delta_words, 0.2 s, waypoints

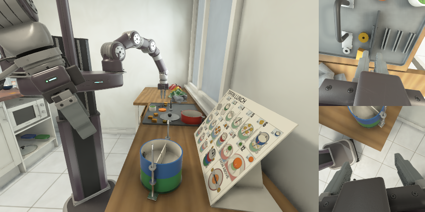R -169 131 295, 30 93 20, 54 0 -84, 94. L 37 305 1237, 0 100 0, -100 0 7, 16. Base. Camera 1250, 0 30 95, 100 -1 0

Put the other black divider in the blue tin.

R right 0 tipaway 0 L left 2 down 22 near 1 cw 3 B500500500
